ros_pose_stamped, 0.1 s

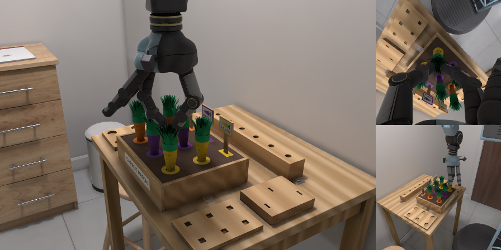R 381 134 187, 0 0 -100, -79 61 0, 11, tips 0 -20 175, 30 123 159, 0 14 176, -30 123 158. Camera 217 -503 472, 28 87 -42, 95 -31 0
pose: {position: {x: 0.3812, y: 0.1343, z: 0.1867}, orientation: {x: 0.440, y: -0.898, z: 0.001, w: 0.001}}
gripper: {position: 0.0110}
thumb: {thumb_x: 0.0000, thumb_y: -0.0199, thumb_z: 0.1754}
index: {index_x: 0.0303, index_y: 0.1228, index_z: 0.1587}
middle: {middle_x: 0.0000, middle_y: 0.0144, middle_z: 0.1756}
ring: {ring_x: -0.0303, ring_y: 0.1231, ring_z: 0.1583}

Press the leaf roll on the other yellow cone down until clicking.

pose: {position: {x: 0.3815, y: 0.1348, z: 0.2058}, orientation: {x: 0.439, y: -0.898, z: 0.001, w: 0.002}}
gripper: {position: 0.0036}
thumb: {thumb_x: 0.0000, thumb_y: -0.0155, thumb_z: 0.1744}
index: {index_x: 0.0303, index_y: 0.1206, index_z: 0.1606}
middle: {middle_x: 0.0000, middle_y: 0.0116, middle_z: 0.1757}
ring: {ring_x: -0.0303, ring_y: 0.1177, ring_z: 0.1622}
